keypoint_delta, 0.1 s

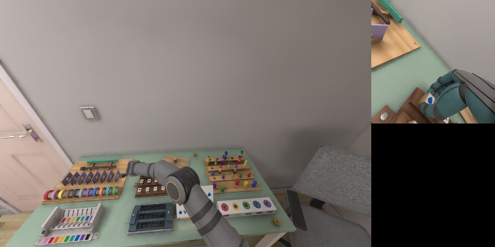R -267 686 493, 0 100 0, -8 0 100, 18, tips 13 23 104, 18 54 105, 3 53 105. Base. Camera 723, 0 53 85, 100 0 0

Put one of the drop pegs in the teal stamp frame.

R500498500499501515501501484t501518494i499490497m500494498 B500500500
